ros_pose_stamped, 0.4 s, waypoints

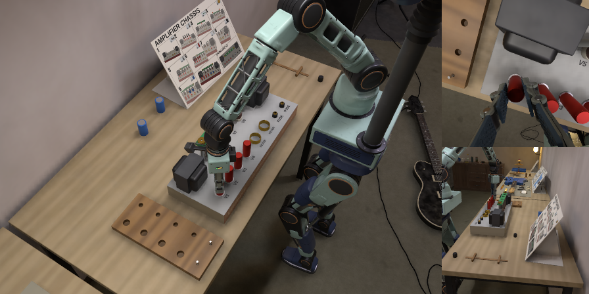R 277 447 946, 0 -1 -100, 59 -81 1, 27. Base. Camera -101 1049 2040, 32 -52 -79, -85 -52 0
pose: {position: {x: 0.2768, y: 0.4467, z: 0.9460}, orientation: {x: 0.951, y: 0.308, z: -0.003, w: 0.004}}
gripper: {position: 0.0273}
base: {forward: 0.0000, left: 0.0000, turn_left: 0.000}

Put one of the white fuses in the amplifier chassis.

pose: {position: {x: 0.2780, y: 0.4472, z: 0.9536}, orientation: {x: 0.951, y: 0.308, z: -0.003, w: 0.004}}
gripper: {position: 0.0395}
